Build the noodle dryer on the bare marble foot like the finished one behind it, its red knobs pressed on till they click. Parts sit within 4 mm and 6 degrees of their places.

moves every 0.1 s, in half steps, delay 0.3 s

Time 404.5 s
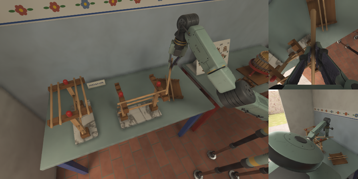C550 R549615389492600504592509462010e598597320

R435510457508556511500
R436528473512556510500
R438544489512554510500
R440566511511546508500
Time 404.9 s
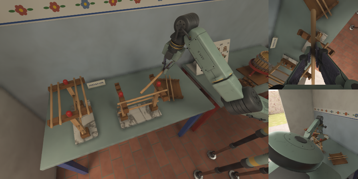C550 R535611376487598514569519430010e598600314

R447578528508536507500
R458576536505522504500
R468566537
R483538524501502502500
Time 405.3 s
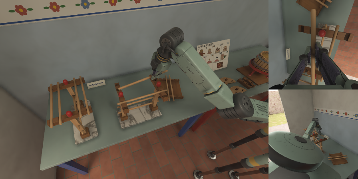C550 R522622375490596527538529412010e593609316

hold
hold
hold
R500500500
